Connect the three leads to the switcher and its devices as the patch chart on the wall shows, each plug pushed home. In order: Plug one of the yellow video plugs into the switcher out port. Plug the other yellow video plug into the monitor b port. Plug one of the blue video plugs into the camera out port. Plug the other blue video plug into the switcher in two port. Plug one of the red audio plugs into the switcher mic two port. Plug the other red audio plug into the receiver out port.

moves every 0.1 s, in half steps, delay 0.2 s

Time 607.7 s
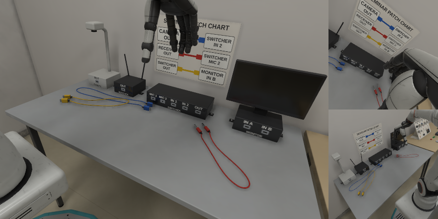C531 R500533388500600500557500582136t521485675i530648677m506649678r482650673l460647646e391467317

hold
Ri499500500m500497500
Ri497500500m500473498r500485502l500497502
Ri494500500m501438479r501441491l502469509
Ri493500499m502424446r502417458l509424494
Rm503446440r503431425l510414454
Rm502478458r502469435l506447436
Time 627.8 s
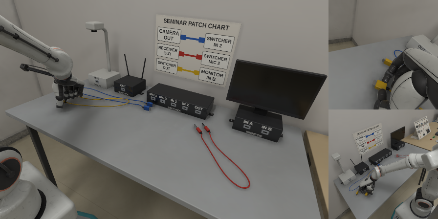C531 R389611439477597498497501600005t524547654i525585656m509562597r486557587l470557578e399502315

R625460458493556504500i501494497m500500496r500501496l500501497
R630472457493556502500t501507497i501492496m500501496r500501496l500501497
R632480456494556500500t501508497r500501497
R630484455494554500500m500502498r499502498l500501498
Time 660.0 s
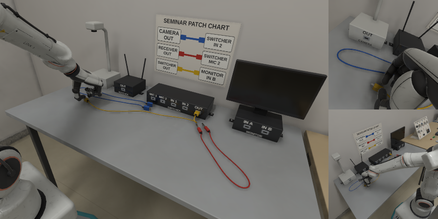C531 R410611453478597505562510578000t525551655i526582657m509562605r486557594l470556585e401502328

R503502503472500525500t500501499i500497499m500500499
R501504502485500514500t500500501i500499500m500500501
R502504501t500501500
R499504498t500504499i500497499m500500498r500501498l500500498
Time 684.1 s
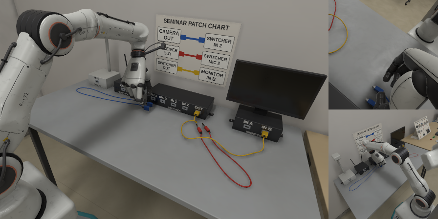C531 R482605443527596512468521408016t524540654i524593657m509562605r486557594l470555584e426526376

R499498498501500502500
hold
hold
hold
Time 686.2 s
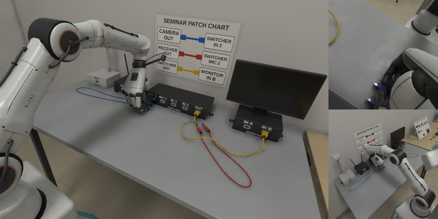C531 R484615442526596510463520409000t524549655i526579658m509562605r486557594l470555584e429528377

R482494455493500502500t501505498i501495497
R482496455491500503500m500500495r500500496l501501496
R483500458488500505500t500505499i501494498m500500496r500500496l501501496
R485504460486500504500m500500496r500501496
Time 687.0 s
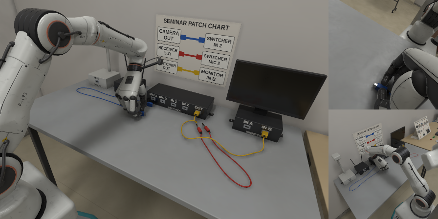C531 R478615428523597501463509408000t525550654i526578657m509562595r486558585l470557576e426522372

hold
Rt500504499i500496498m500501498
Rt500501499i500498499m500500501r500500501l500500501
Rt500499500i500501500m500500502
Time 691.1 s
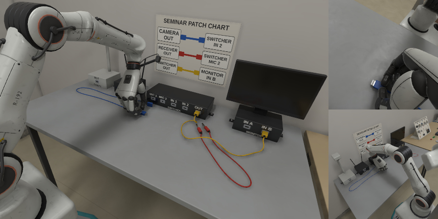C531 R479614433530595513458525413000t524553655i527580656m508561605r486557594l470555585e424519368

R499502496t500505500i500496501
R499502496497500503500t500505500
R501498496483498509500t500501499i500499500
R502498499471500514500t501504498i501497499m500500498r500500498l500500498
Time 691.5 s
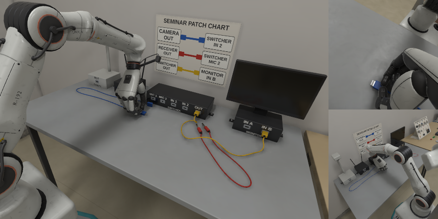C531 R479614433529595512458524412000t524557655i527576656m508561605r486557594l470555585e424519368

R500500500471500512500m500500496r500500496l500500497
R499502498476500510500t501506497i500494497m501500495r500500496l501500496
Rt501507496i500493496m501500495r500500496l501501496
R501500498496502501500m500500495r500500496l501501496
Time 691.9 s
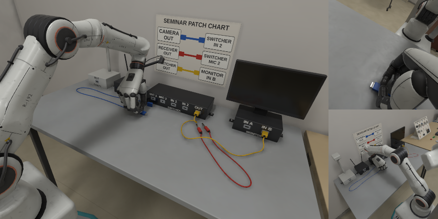C531 R479614432520598496458505409000t524558655i528575656m508561602r486557591l470555582e429529378

Ri501494497m500500496r500501496l501501496
Rm500500496r500501496l501501497
Rm500500496r500501496l500501497
Rt501506497i501495497
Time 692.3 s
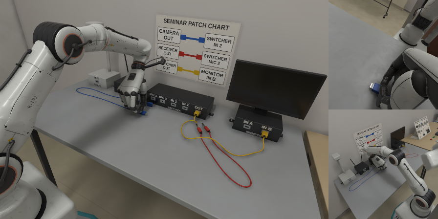C531 R479614431519598492457501410000t524559654i527574656m509562596r486557586l470557577e430530379

R499500496t501501498i501500498m500500501r500500501l501499501
R497500495t500493500i499507500m500498505r500498504l500500504
R497498495t500488501i499512501m500500510r500499509l500499505
R498498493502500499500
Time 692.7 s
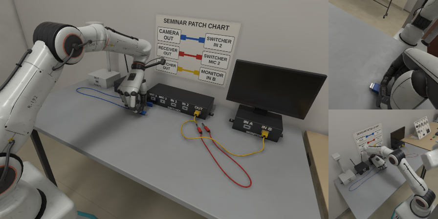C531 R479614431519598492457501410000t524558653i527576655m509561594r486557584l470557576e430530379

R498500491514500494500i499506501l500500502
R497502491527500487500m500501503r500501502l500500502
R497500495532500484500r499501502l500500502
R499500502529500488500l500500502
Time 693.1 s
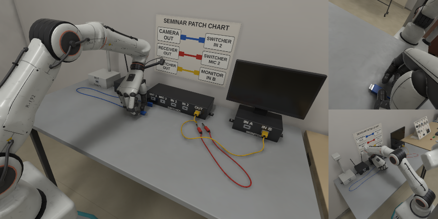C531 R478615430524597501457512410006t524547654i525587657m509562604r486557592l469557581e427524373

R502498507t500500501r500500501l501500502
R505498510501500502500
R505498510487498509500l501499501
R505498506480498511500t500501500
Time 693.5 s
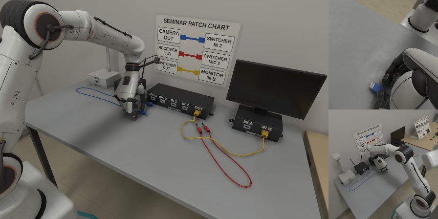C531 R479615432530595513458525413007t524547655i525587657m509562605r486557594l469557584e424519368

R503506503478498510500l500499501
R502512501479496508500
R502514501481494507500
R502512501486494506500
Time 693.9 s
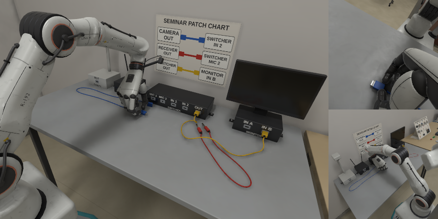C531 R479616433523597500458510410006t524547655i525587657m509562605r486557594l470555585e429528377

R501508498493496502500t500503499i500498499m500500498r500500497l501500498
Rt500503498i500496498m500499495r500500496l501501496
Rr500500496
R501500498498500499500m500500495r500500496l501501496
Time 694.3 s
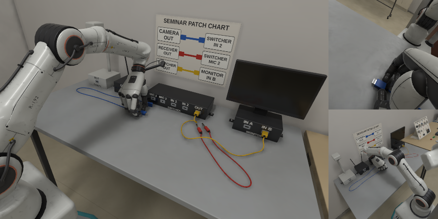C531 R479617433519598493462501408005t524548654i525587656m509562604r486557593l470555584e430531380

Rm500500495r500500496l501501497
Rr500500496l500501497
Rm500500496r500501496l500500497
Rm500501497l500501497
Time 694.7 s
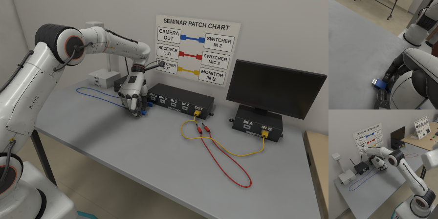C531 R480618433520598492462501408005t524548654i525587656m509561597r486557587l470557579e430532381

Rm500501497r499501497l500501497
Rm500501497r499501497
R501498498m500501497r499502498l500501498
R501488498r500502498
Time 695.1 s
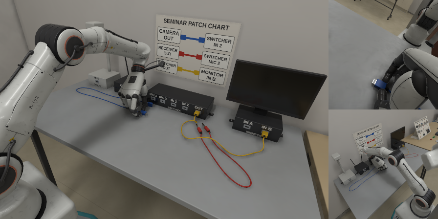C531 R479618433520598492462500408005t524548654i525587656m509562593r486558583l470558575e430532381

R496476499502496501500
R480452498504482499500
R458438500505468497500
R430434512505456497500t501503499i501496499r499501499
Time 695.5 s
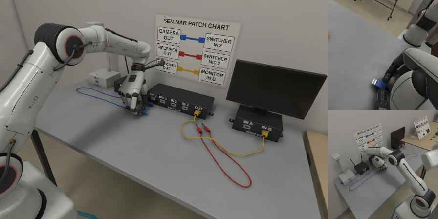C531 R479614433520598494464501407006t524548654i525587656m509563591r486560581l469559573e428528378

R405444524502450499500t501504499i501495499m500501499l500500499
R395458531501448498500t501505499i501494498
R392470534501450498500t501506498r500501499
R389480538500452500500t501507498i501493497r500501499
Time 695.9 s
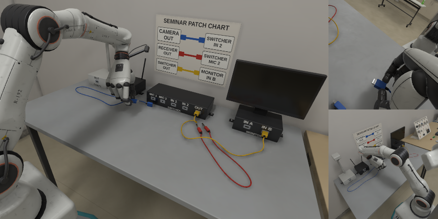C531 R462602437521598504497505400006t525548654i525586656m509564590r485560580l469559573e413518370

R390486538498454501500t500508497i501493496
R392490541500454500500
R393494543502456501500t501508497i502492497m500500499
R392498547502456501500
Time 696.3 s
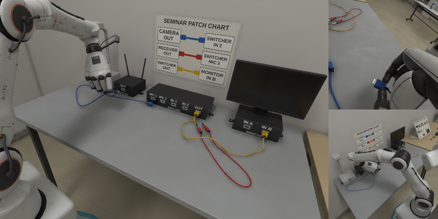C531 R438598446519597511534504406005t524549654i525586656m509564590r486561580l469559572e402515367

R395504550500456500500
R399510553500456500500
R399516558502456501500
R410524565502458501500
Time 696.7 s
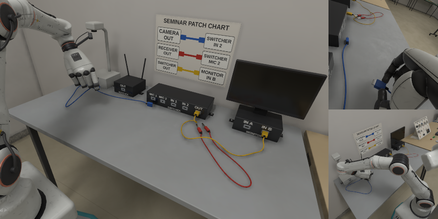C531 R415599457516597516563503422005t524549654i526586656m509564589r486561580l469559572e392517369

R421532570500458500500
R453536561498464499500
R481534549498474499500
R500518527502486501500
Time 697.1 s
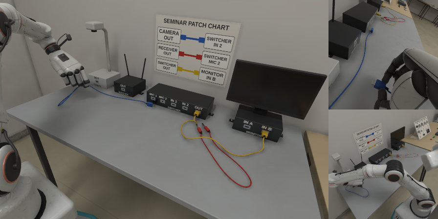C531 R396605471512598519584501445005t524549654i526586656m509564589r486561580l469559572e384523376

hold
R502496499
Rt501507498i500493497
Rt501504499i500496498r500501499
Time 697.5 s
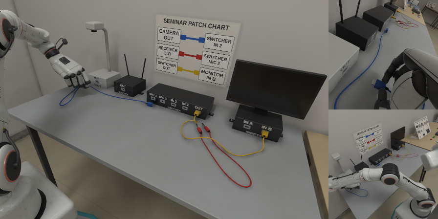C531 R395608476510598519588500453005t524549654i526586656m509564589r486561580l469559572e384524378

Rt501503499i500497498m500500501
Rr499500500
R507500506r500499501
R525506541503500497500l501500501
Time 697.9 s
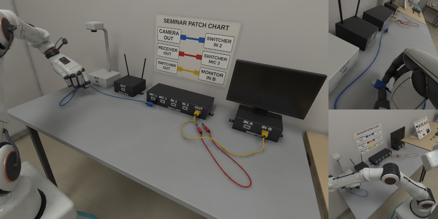C531 R395608476510597520588500453006t524548655i525586656m509564589r486562579l469559572e384524378

R541514573506500495500
R541514573i501496498
R530506553t501505498i501495498r500501499
R519500533t501506498i501494498l500500499
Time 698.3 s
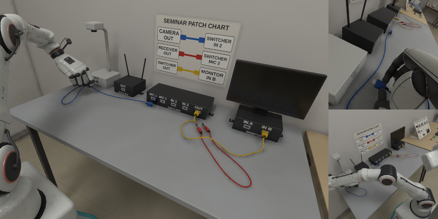C531 R401611487512597521588499453006t525548654i525586656m509564590r486561581l469559573e385533387

R510498515t501507497i501493497
R507496511t501508497i501492497
R506496508t501505498i501495498m500500499l501501500
R505498506t501503499i501496498
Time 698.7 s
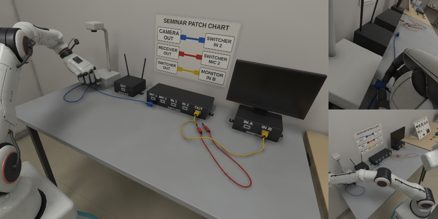C531 R404611494512597522588500453005t525549654i525586656m509564590r486561580l468559572e386538391

Rt502504499l501500500
Rt502506499i501495498
Rt502507498i501494498
R503498497t502508497i501493497
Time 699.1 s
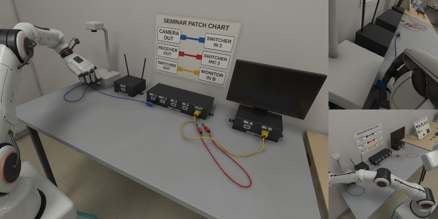C531 R404611495512597522588500453006t524548654i525586656m509564589r486561580l469559572e385538391

R498498487t502509496i501492496
R492498479
R491498483t501507497i501493497
Rt501504499i501496499r499500499
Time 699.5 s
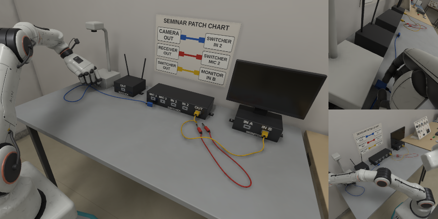C531 R404611493512597522588500453005t524549654i525586656m509564589r486561580l469559572e385536389

Rt501503499m500500501
Rr499500500
R501498498500498500500l500500501
R504498501499492498500i500496498r500500501
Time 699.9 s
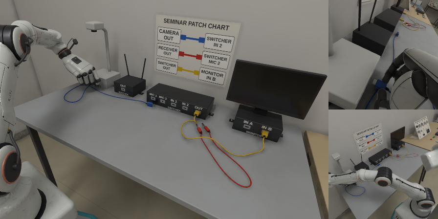C531 R403611492512597522588500453006t525548655i525586657m509564589r485561579l469559572e385535389

R505500504499488498500
R507500506
R508498509
R507498511
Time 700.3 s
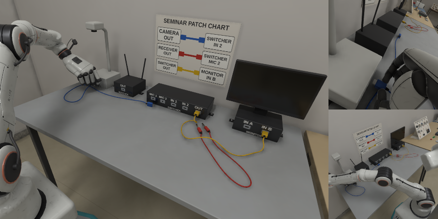C531 R404612493512597522591498458006t525548654i525586656m509564590r485561580l468559573e385535388

R506498508
R505498506t501504499l501500500
R504498501500498500500t501505498i501495498r500500499
Rt501504499l501500499
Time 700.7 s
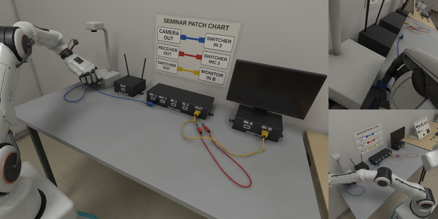C531 R405611495512597522591498458006t524548654i525586656m509564590r485561580l468559573e386537390

Rt501505498
Rt501507498i501494498
Rt502509496i502491496l501500501
R502498501t503515494i503486493m500499501r500500501
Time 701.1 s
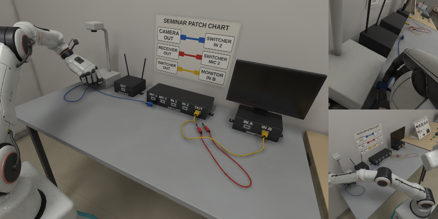C531 R405612495512597522591498459006t524548654i525586656m509564590r486561580l469559572e386536390

R501498502t503520491i503482490
R502498507m499500500r500500499
R503498509m500501499l500500499
R505498512
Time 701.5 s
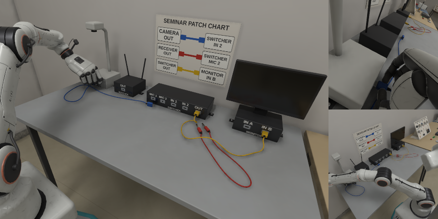C531 R405612495512597522591498459004t524549654i525586656m509563590r486561581l469559573e386537390

R506500514i504481490
R508502517
R510502515
R507500511
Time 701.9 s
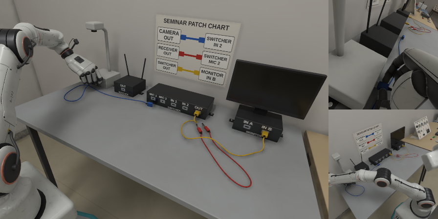C531 R405612497512597522591498458004t523549654i525586656m509564589r486561579l468559572e385539392

hold
R502498501
hold
hold
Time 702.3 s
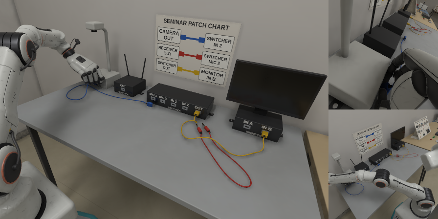C531 R406612499512597522591498459004t524549654i526586656m509564589r486561579l468559572e386541393

R501498502
hold
R501500502
R501500504
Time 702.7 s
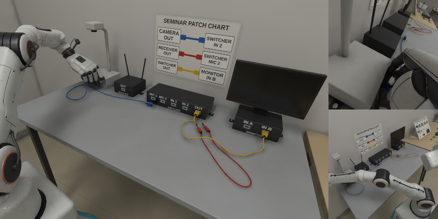C531 R405612499512597522591498458004t524549654i526586656m509564589r486561579l468559572e386541393

hold
hold
hold
hold
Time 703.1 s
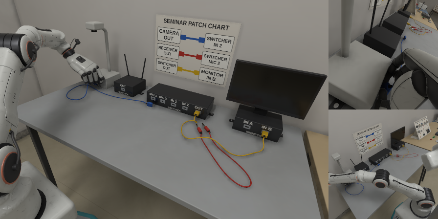C531 R405612499512597522591498458004t524550654i526586656m509564589r486561579l468559572e385542394

hold
hold
R503500505
R502500507
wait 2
